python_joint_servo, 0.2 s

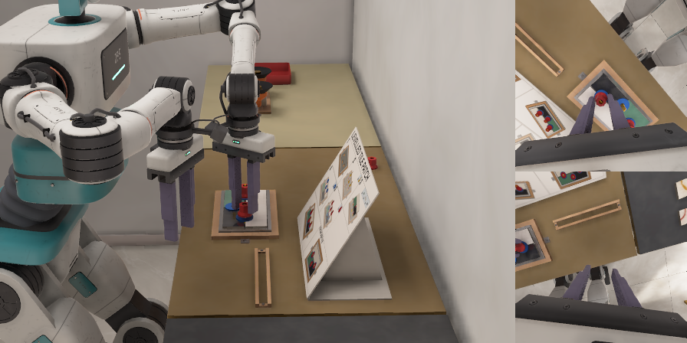R joints 94 58 -94 139 -89 88 -79, 295 -198 111, 0 0 -100, -33 -95 0, 51. L joints 97 18 -108 106 -88 73 146, 391 38 50, 0 1 -100, -87 49 0, 31. Torso joints 271. Base. Camera 577 -1612 822, -9 92 -39, 100 9 -1
right.servo_j([1.640, 1.006, -1.633, 2.433, -1.546, 1.540, -1.384])
right.gripper.move(0.051)
left.servo_j([1.693, 0.321, -1.892, 1.842, -1.536, 1.274, 2.552])
left.gripper.move(0.031)
torso.move(0.271)
base.move(0.000, 0.000, 0.000)

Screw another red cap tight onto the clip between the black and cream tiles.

left.servo_j([1.692, 0.322, -1.891, 1.842, -1.536, 1.274, 2.569])
